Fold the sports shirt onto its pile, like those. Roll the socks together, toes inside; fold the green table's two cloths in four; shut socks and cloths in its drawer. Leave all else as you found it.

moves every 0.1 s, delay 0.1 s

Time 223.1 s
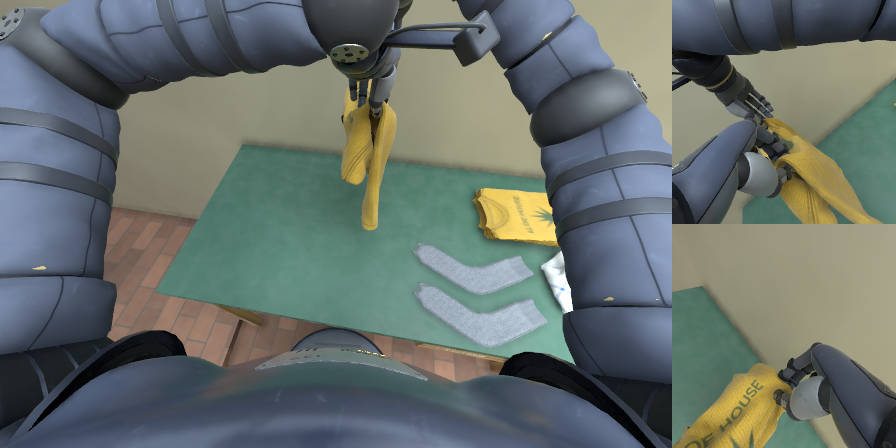C558 R519554378502599484484516598000t516542623i522556626m504555625r487550622l472551610e576539315 L518554341506598521470522407000t516456621i521441625m504441625r487446621l472444609e428528319 E503558

hold
hold
hold
hold
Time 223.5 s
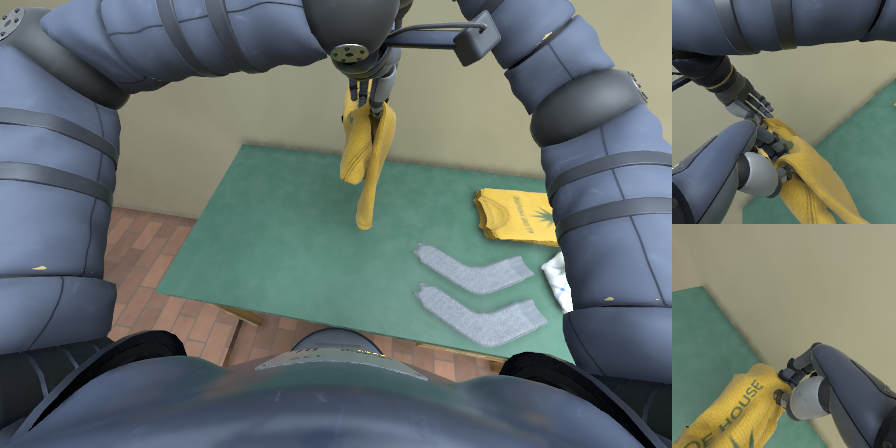C558 R519554378502599484484516598000t516542623i522556626m504555625r487550622l472551610e576539315 L518554341506598521470522407000t516456621i521441625m504441625r487446621l472444609e428528319 E503558

hold
hold
hold
hold
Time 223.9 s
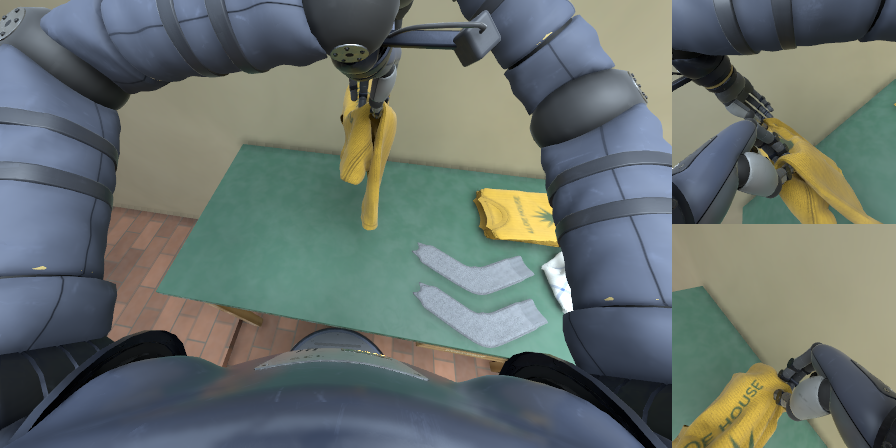C558 R519554378502599484484516598000t516542623i522556626m504555625r487550622l472551610e576539315 L518554341506598521470522407000t516456621i521441625m504441625r487446621l472444609e428528319 E503558

hold
hold
hold
hold
